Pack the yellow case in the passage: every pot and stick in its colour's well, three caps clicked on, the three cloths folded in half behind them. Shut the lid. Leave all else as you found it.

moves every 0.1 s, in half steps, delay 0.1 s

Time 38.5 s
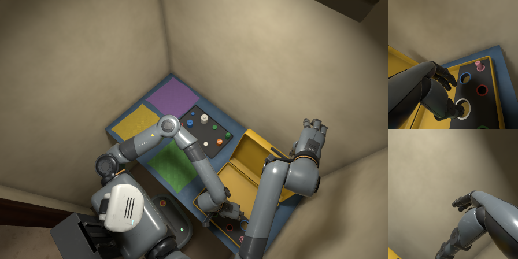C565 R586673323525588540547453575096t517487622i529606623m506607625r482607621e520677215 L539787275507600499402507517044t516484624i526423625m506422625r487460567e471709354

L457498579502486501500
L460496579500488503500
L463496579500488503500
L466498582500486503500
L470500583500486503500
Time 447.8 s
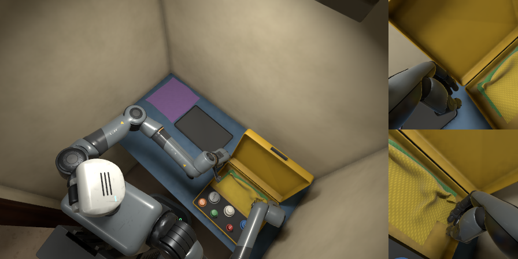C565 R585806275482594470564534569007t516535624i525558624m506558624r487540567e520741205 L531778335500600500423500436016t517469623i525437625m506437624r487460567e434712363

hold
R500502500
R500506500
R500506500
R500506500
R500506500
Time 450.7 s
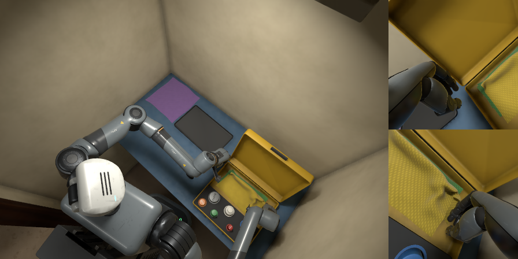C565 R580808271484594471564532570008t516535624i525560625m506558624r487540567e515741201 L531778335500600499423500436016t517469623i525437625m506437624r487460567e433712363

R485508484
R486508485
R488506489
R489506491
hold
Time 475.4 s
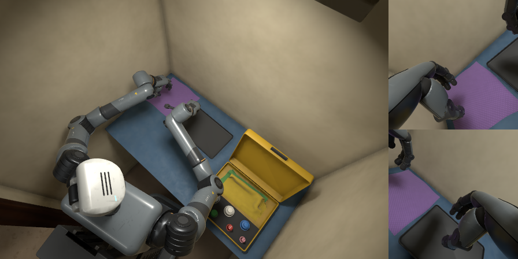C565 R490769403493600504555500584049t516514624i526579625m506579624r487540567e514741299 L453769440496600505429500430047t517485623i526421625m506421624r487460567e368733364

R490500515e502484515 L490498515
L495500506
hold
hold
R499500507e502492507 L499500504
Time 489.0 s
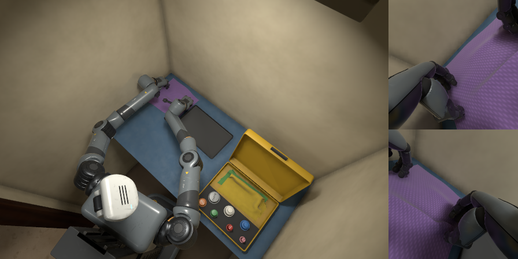C565 R482809435489599509558499581029t517524623i526570624m506570624r487540567e494742324 L445809468490599511432501427048t516486624i526421625m506421624r487460566e383761372

R498506496500500500500t500504500i500496500m500496501 L497506497500502500500t500493500i499506500m500505500
R497506495 L497506495t500488500i499511500m500511500
R495508493500500500500i500496500m500499500 L495506493500500500500t500488500i499512500m500512500
R494508492500500500500t500503500i500496500m500501499 L492506493t500496500i500502499m500505500
R495508490500500500500e515492498 L491506492500500500500t501492498i499507498m500503499r500500499
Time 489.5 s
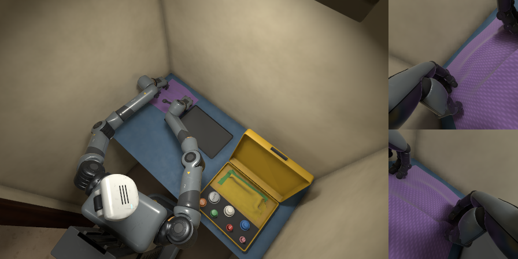C565 R481809435490599510558497582024t517528623i525566624m506571625r487540567e496742324 L445809467491599512431502427028t516474624i526427625m506432624r487460566e382762371

R495508490500502500500t500503500m500499500 L492506493t502481494i499514497m500508497r500500497
R495506493500502500500t500504499i500498499m500496499r500500499 L492506493500500500500t503470488i498520495m500514494
Rt501517494i499492497m500489497r500500497 L492504493500500500500t503474489i499517495m500513494r500500497
Rt503527489i499486495m500482495 L492502493t499515505i500496502m500496503r500500503
Rt503526488i499487495m500484495r500500497 L493502496500500500500t499514507i500496502m500495504r500500503
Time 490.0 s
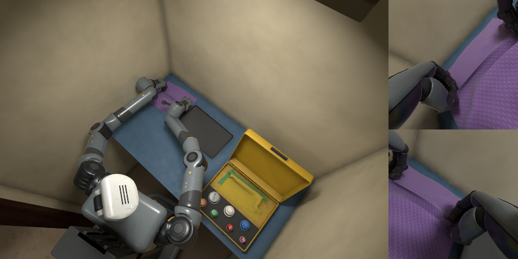C565 R481810434491599511558496581002t518542619i524557622m506565622r487540564e498741323 L443810465492599512431503427000t519451616i525441622m506444620r487460564e378763370

Rt503518492i499489497r500500497 Lt500503502i500502500m500501501r500499500
Rt502516494i499489497m500492498r500500497 L498504499t499508503i500497502m500497502r500500501
Rt502513495i499490497m500494498r500500497 L500504500
Rt501509497i499491498m500495499r500500497 Lt499510503m500495502
Rt501505499i499493498m500497499 Lt500505501i500496501
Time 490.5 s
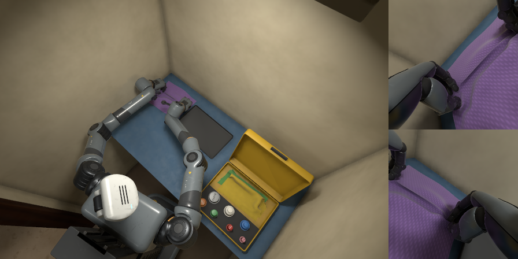C565 R480810433491599511558496581001t518543620i524558624m506562622r487540560e498741323 L442809465492599513431504427012t517467623i525438624m506437625r487460567e377763370

Rt500501500i500495499m500498500r500501497 Lt500505501i500496501
Rt500499501i500496500m500499501
Rt500498501i500498500m500500501r500501499 Lt499505501
Rt500497502m500501501r500501500 Lt499506501i500496501
Rr500500502
Rt500498501r500500503 Lt499506501
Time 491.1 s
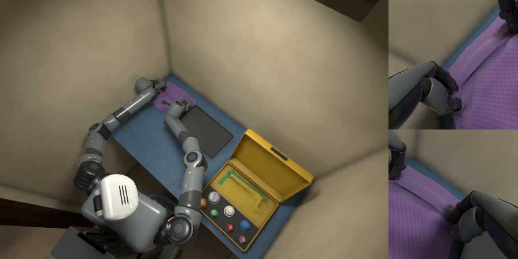C565 R480809433491599511558496581003t517539622i524556624m506562623r487542557e498741323 L442809465492599513431504427015t517468623i525437625m506436625r487460567e377763370

Rr500499504
Rt500498500r500499504
Rt500499500
R500506500500500500500t501509497i500495499m500496499 L500502500
R498506499501500498500t502521492i499489496m500491497r500501499 L500498500t500505501
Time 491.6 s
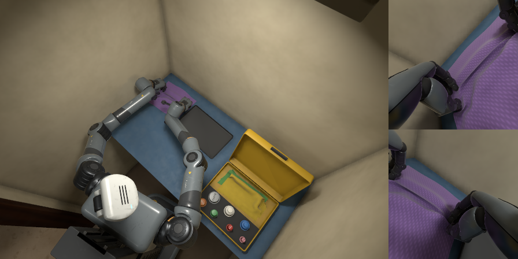C565 R480809433491599511558496581005t517537623i524556624m506562623r487541562e498741324 L442809465492599513431503427017t517470623i525436625m506436625r487460567e377763370

R497504497t504529485i499485493m500486494r500500497 L500494500
R497504495503500500500t504529485i499484493r500500497 L500490500
Rr500500497 L500488500t500501500i500502500
Rm500488495r500501497 L502486501t500497499i500503499
L498488499501500498500t500496499
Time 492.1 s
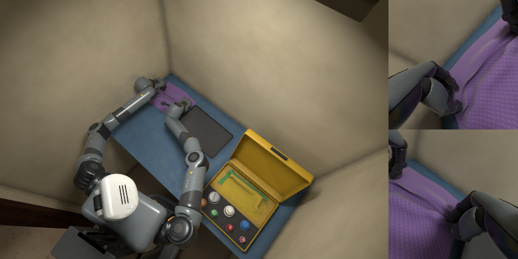C565 R480810433492599513558494581000t517541622i524555624m506558622r487541559e500740323 L442807465492599512431503427023t517474624i525434626m506436625r487460567e376763370

Rt504529485i499483492r500501498 L494492495
R498504499i499482492r500501499 L491494492
Rm500488494 L492492491
L492492491
L492492491501502498500
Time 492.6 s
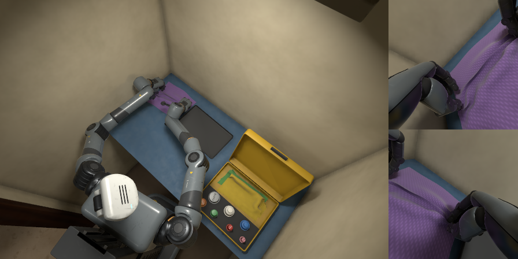C565 R480810433492599513558494581000t517541622i524555624m506558623r486542557e500740323 L441805463492599513431504427018t517471623i525436625m506436625r487460567e373763369

L494494495
hold
hold
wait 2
L500502500t500502500i500497500m500498500
L501504498t500507500i501492500m500492500
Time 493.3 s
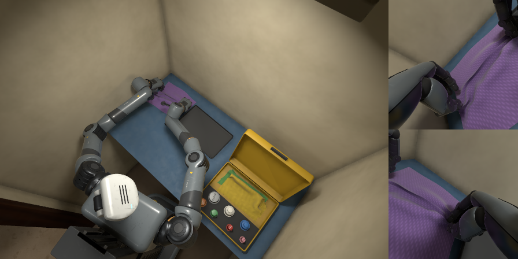C565 R480810433492599513558494581000t517541622i524555624m506558623r486543557e500740323 L440804462493599514431505428018t517471623i525436625m506436625r487460567e371763368

Lt500509500i501491500m500491500
L503504497m500493500
hold
L501504498501500498500
hold
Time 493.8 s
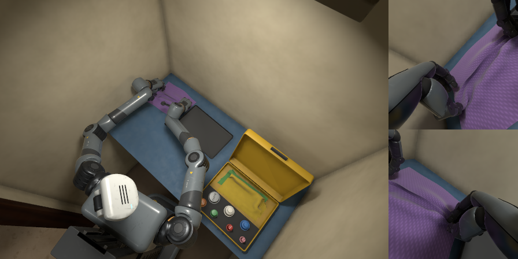C565 R480810433492599513558494581000t517541622i524555624m506558623r486543557e500740323 L440804462493599514431505428036t517479623i526427625m506427625r487460567e371764368

hold
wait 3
L500502500
L500504500
L500508500
L500510500
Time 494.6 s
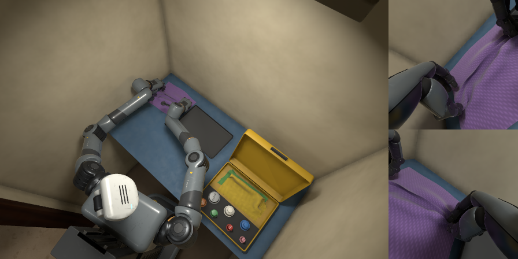C565 R480810433492599513558494581000t517541622i524555624m506558623r486543557e500740323 L440805462494599514431506428036t516480623i526427625m506426625r487460567e371764368

L500510500
L500510500
L500512500
L500512500
L500512500
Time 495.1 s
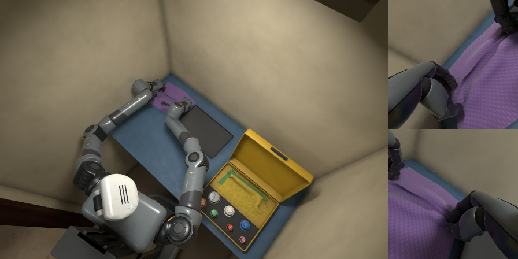C565 R480810433492599513558494581000t517541622i524555624m506558623r486543557e500740323 L440808462494599514431506428036t516480623i526427625m506426625r487460567e371765367

L500510500
L500510500
hold
hold
L499512502497500503500t501501501
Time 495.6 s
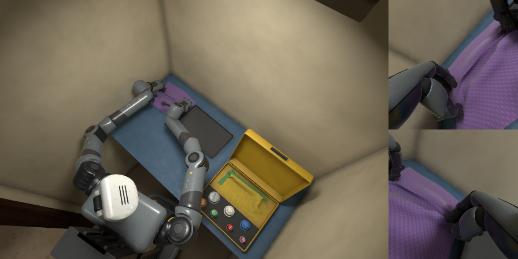C565 R480810433492599513558494581000t517541622i524555624m506558623r486543557e500741323 L440809462494599514431506428036t516480623i526427625m506426625r487460567e372765367

L499510502495498503500
L500510500495498503500t501501501
Lt502501500
L500510500497500503500
hold
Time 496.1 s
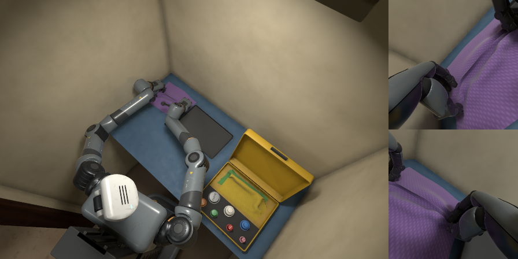C565 R480810433492599513558494581000t517541622i524555624m506558623r486543557e500741323 L440809462490599511431502427036t516479623i526427625m506426625r487460567e374764368

Lt502502500
hold
Lt501498500i500502500m500503500
L497508497t500496500i500504500m500505500
L494508495501500498500m500505500
L492510493t501496500i500505500m500505500
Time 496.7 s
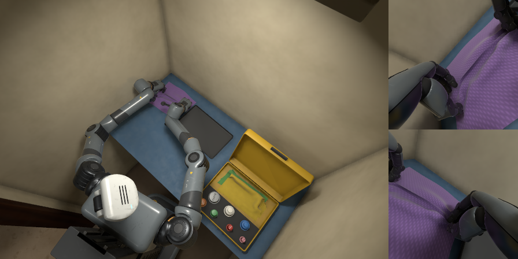C565 R480810433492599513558494581000t517541622i524555624m506558623r486543557e500741323 L440809461490599511431502427033t516478623i526427625m506430625r487460567e373764368

L492508493t501496500i500505500m500505500
L494508495498500499500t501497501i500505500m500505500
L492508493t501497501i499506500m500506500
L492510493500500500500t501497501i499506500m500506500
L492510493t501496500i499506500m500506500
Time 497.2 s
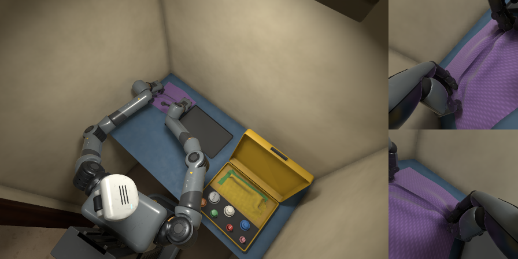C565 R480810433492599513558494581000t517541622i524555624m506558623r486543557e500740323 L439809460492599512431503427018t516471623i525434625m506438625r487460567e371765367

L492510493500500500500t500496500i499507500m500506500
L492510493t501496500m500506500
L494510495500500500500t500496500i500504498m500506499
Lt500496500i500504498m500506499
Lt500496500m500505500
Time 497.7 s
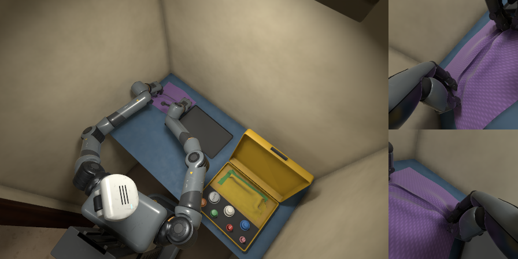C565 R480810433492599513558494581000t517541622i524555624m506558623r486543557e500740323 L438809459493599514431505428007t516465624i525435626m506448624r487460567e368766366

Lt501496500m500504500
Lt501496500
Lt500495500
Lt500494500
Lt500493500
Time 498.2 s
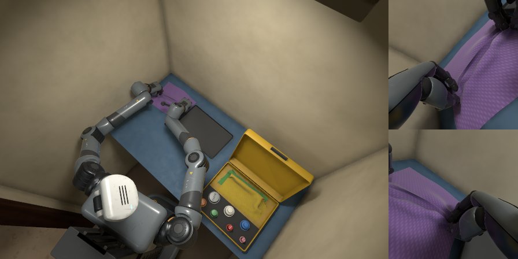C565 R480810433492599513558494581000t517541622i524555624m506558623r486543557e500741323 L437809458492599513431504428000t516461625i525438625m506451625r487460567e368766366

Lt501492497i500503499m500503498
Lt503478491i499511497m500510495r500500498
Lt505467483i499516494m500516490r500500497
Lt505467482i499516494m500517490
Lr500500497
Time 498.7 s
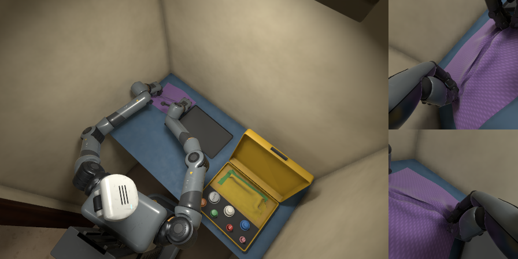C565 R480810433492599513558494581000t517541622i524555624m506558623r486543557e500740323 L437809459492599513431504428000t518450621i524444623m506455623r487460564e368766366

Li499512495r500500497
Lr500500497
Lr500500497
R499502502
R499500502 Lr500499497
R497496500
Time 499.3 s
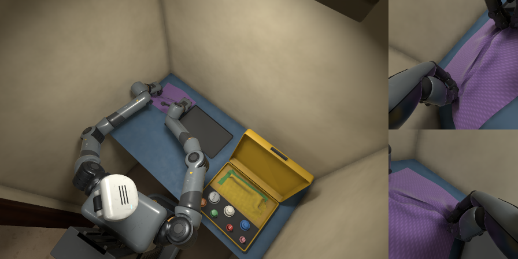C565 R480810433492599513558494581000t517541622i524555624m506558623r486543557e500740323 L437809459492599513431504428000t518451622i524444623m506457622r487460559e368766366

R498492499
R502490501 Lm500508495r500499499
R502490501 Lt505474485m500507495
R498492499 Lr500499499
R498490499 Lr500499499
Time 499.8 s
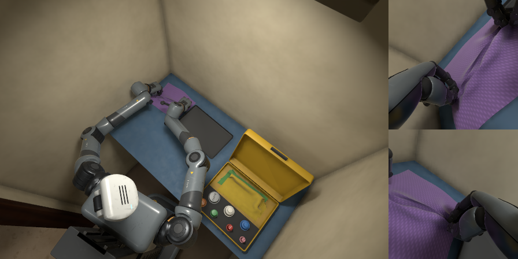C565 R480807433492599513558494581000t517541622i524555624m506558623r486543557e502739323 L437809459492599513431504428000t517450621i524443623m506461620r487458557e368766366

R497490500
R497490500
R498490499
R500490500
R498492499
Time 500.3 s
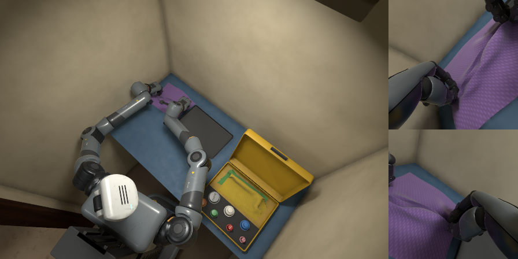C565 R479804432492599513558494581000t517541622i524555624m506558623r486543557e503737323 L437809459492599513431504428000t517450621i524443623m506461620r486457556e368766366

R496492499
R498490499
R498490499
R498492499
R497492500
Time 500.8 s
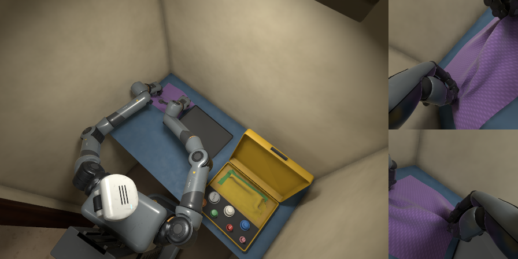C565 R478802431492599513558494581000t517541622i524555624m506558623r486543557e504736323 L437809459492599513431504428000t517450621i524443623m506461620r486457556e368766366

R498490499
R498490499
R497490500
R496492499
R497492497
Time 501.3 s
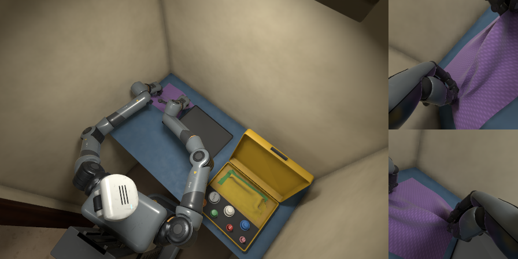C565 R478799431492599513558494581000t517541622i524555624m506558623r486543557e505734323 L437809459492599513431504428000t517450621i524443623m506461620r486457556e368766366

R498494499
R500494500
hold
hold
hold
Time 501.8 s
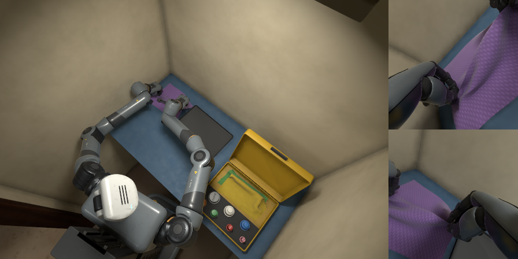C565 R477797430492599513558494581000t517541622i524555624m506558623r486543557e506733323 L437809459492599513431504428000t517450621i524443623m506461620r486457556e368766366

hold
hold
R500502503
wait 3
L502502501
R502502501 L502498501497500500500
L502492501
L500486500499500502500i499514494
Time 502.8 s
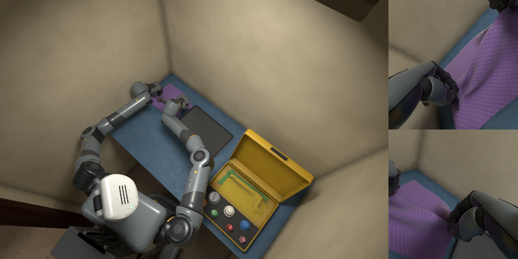C565 R477798431492599513558494581000t517541622i524555624m506558623r486543557e506733323 L437809459492599512431503428000t517449621i524443624m506461620r486457556e368765366

L500482500
L500482500499500502500
L500486500
R497500500 L500490500499498502500
L500494500
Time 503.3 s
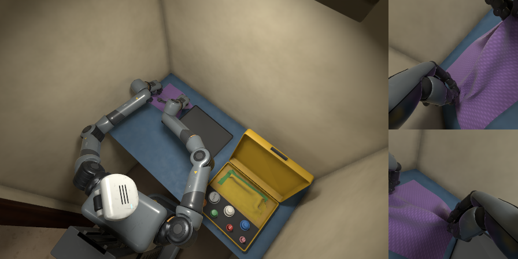C565 R477798431492599513558494581000t517541622i524555624m506558623r486543557e506733323 L437805459491599511431502428000t517449621i524442624m506461620r486457556e368764367

R498500499 Lt505476485m500503496
R503500500
R503500500
Re500490500 Lm500504497
Lt504478487i499515494
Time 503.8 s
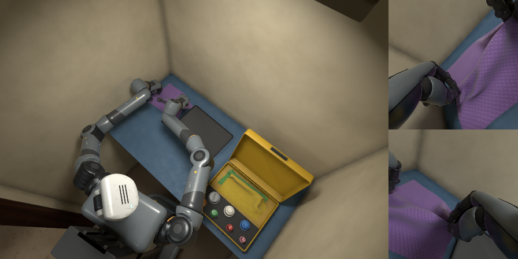C565 R477798431491599513558494581000t517541622i524555624m506558623r486543557e506733323 L437805459491599511432501427000t517448620i525442624m506459619r486457556e368764367

L502496501t502491494i499507497m500494501r500501502
Lt500518503i501491500m500478505r500503506
L504494501499502502500t499535504i502483501m500468506r500501507
L502494501t499533504r500500507
L503492503499500502500t499525501i501488500m500479502r500500505
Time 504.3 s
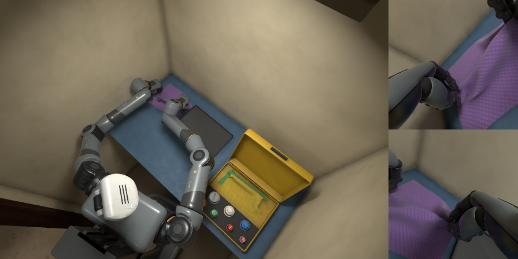C565 R477798431492599513558494581000t517541622i524555624m506558623r486543557e505732323 L438804459490599510431501427020t517469623i526429625m506435624r487459562e369763368

L502492501t500511500
L503494503i500497500
L502494501
hold
L500498500
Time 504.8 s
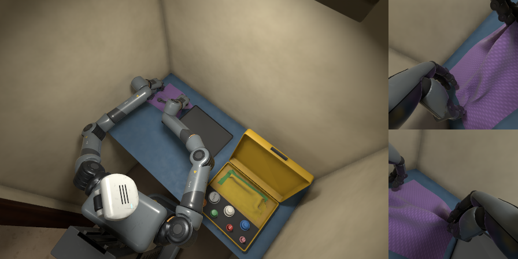C565 R477798431492599513558494581000t517541622i524555624m506558623r486543557e505732323 L438802460490599510431500427048t517486624i526421625m506421624r487459566e370762368

hold
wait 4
L498502499t500493500i500505500m500505500
L497504500
L496506499t500494500i500505500m500505500
L496506499501500498500t500496500i500505500m500505500
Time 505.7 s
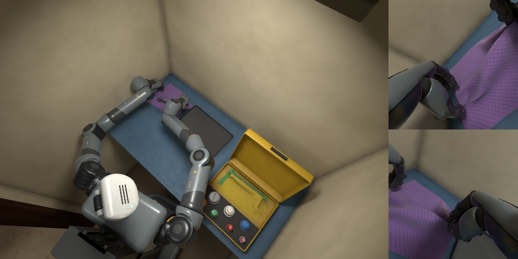C565 R477798431492599513558494581000t517541622i524555624m506558623r486543557e505732323 L438803460490599510431500427038t517480624i526425625m506425624r487459566e370762368

L496506499i500502500m500501500
L494506500501500498500t501487498i500506499m500506499r500500498
L494506500501500498500t500498500i500502500m500501500r500500501
L494506500504500498500t501491498i500506499m500506499r500500499
L496506499t499505501i500499501m500499501r500500501
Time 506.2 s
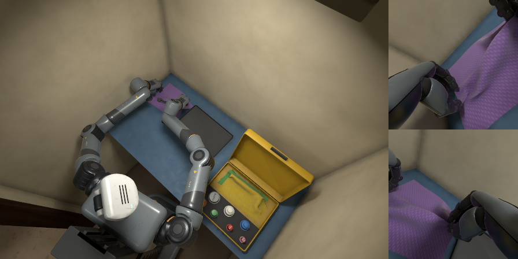C565 R477798431492599513558494581000t517541622i524555624m506558623r486543557e505732323 L437804460491599511431502427024t517471623i526431624m506430624r487459565e369763367

L496506499501500498500i500498500
L496506499
L496506499501500498500t500503500
hold
hold
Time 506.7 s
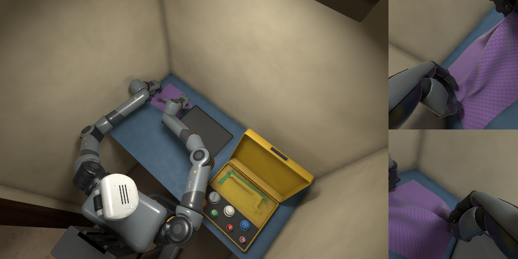C565 R477798431492599513558494581000t517541622i524555624m506558623r486543557e505732323 L435806460492599513431504427029t516476624i526430624m506430625r487459566e367764366

hold
hold
L500502500
L500504500
L500506500
L500508500
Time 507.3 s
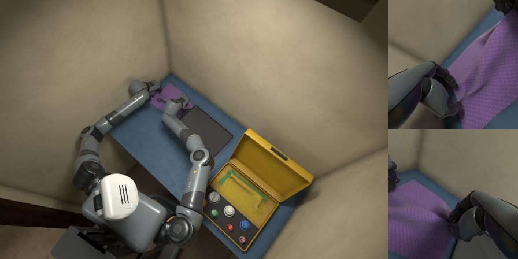C565 R477798431492599513558494581000t517541622i524555624m506558623r486543557e505732323 L435807460493599513431504427030t517477624i526430624m506430625r487459566e367765366

L498510499
L498510499
L500510500
L500508500
L501508498
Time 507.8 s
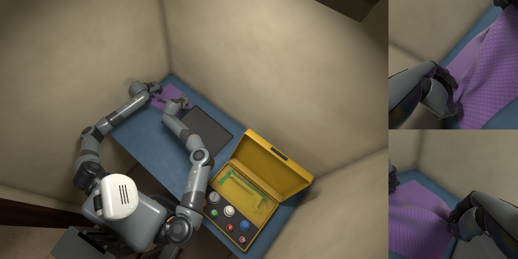C565 R477798431492599513558494581000t517541622i524555624m506558623r486543557e505732323 L435809460492599513431504427030t517477623i526430624m506430625r487459566e367765366

L500510500
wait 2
Lt501499500
Lt501506500i501494500m500494499
Lt501511500i501491500m500491499
Lt502513500m500492500
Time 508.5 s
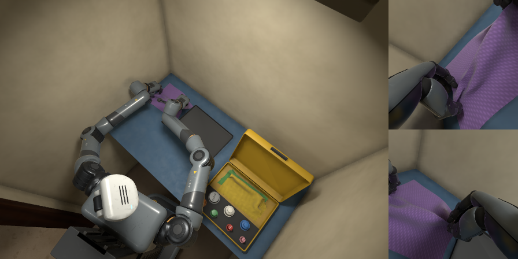C565 R477798431492599513558494581000t517541622i524555624m506558623r486543557e505732323 L436809460492599513431504427037t516478623i526425624m506424624r487459566e368765366

L498508499499500502500t502513500
Lt502512500
Lt501510501
Lt501508501
R499500502 L497508497497500500500t500507501i500499501
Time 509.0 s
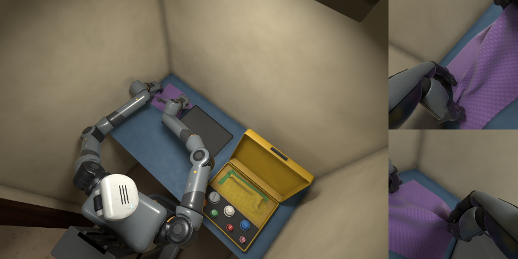C565 R477798431492599513558494581000t517541622i524555624m506558623r486543557e505732323 L436809460492599513431504427050t517487623i526421624m506420625r487459566e368765366

hold
Lt500505500
R501500498
L498510499t500498500i500503500m500502500
Lt500492500i500505499m500504499r500500498
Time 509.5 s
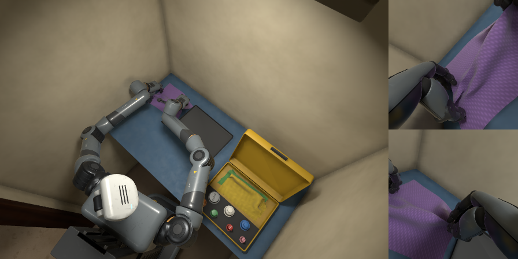C565 R477798430492599513558494581000t517541622i524555624m506558623r486543557e506732323 L436809460492599512431503427052t517490624i527421625m506421625r487459566e368765366

Lt500486499i499507499m500506499r500500497
R499500502 Lt500487499
Lt501490499r500500497
R497496503 L499508502t501495500i500504500m500502500r500500497
R496492502 Lt501498500
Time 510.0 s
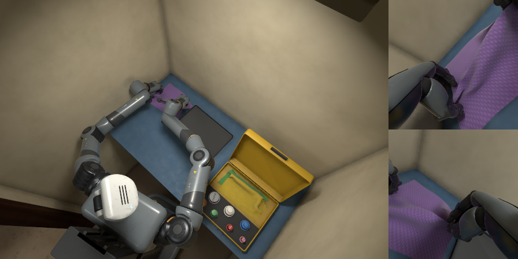C565 R477797431492599513558494581000t517541622i524555624m506558623r486543557e506732323 L436809460492599512431503427037t517480623i526426624m506427624r487459562e368765366

R494490500 Lt500499500r500499498
R493490499 Li500503500r500499499
R494490500 Lr500500501
R494490500 Lt501500500r500501502
R494490500 Lm500500501r500501503
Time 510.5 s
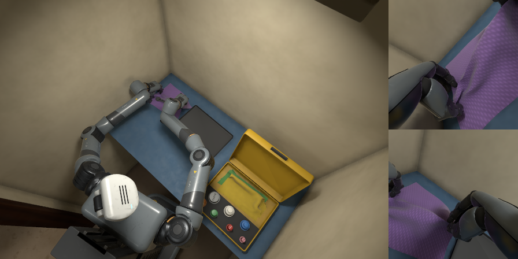C565 R475794430492599513558494581000t517541622i524555624m506558623r486543557e505731323 L436809460492599512431503428036t517481623i526427625m506428624r487459561e368765366

R492490501
R492490501 Lr500500502
R493488499
R494488500 Lr500500501
R494490500 Lr500500501
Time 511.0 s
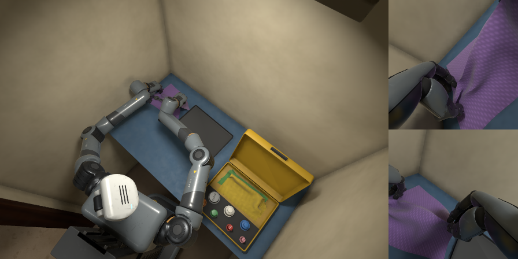C565 R474791430492599513558494581000t517541622i524555624m506558623r486543557e505730323 L436809460492599512431503428037t517481623i526427625m506428625r487460564e368765366

R492490501
R493488502 Lr500500501
R494490500
R496492499
R496492499
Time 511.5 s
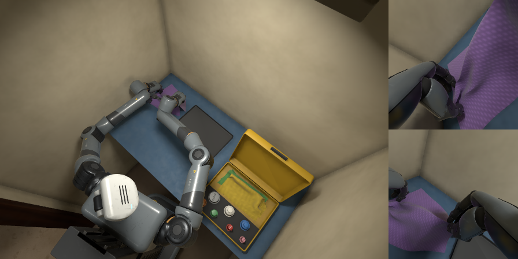C565 R472789430491599513558494581000t517541622i524555624m506558623r486543557e504728324 L436809460492599512431503428037t517481623i526427625m506428625r487460565e368765366

R496494502
hold
R499498502
hold
hold
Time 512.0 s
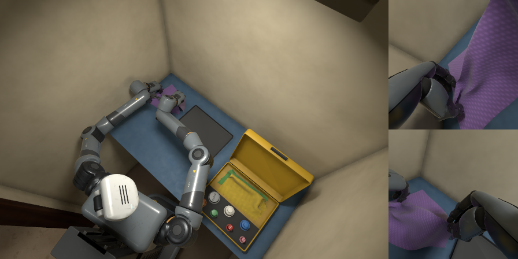C565 R471787430492599513558494581000t517541622i524555624m506558623r486543557e504728324 L436809460492599512431503428037t517481623i526427625m506428625r487460565e368765366

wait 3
L497506497i500502500
L497504497t500500501i500501500m500499500r500500501
L497500500500500500500i500499500m500498500
L498498499t500501500r500500501
L501498498
L505496497503500500500
L507496495
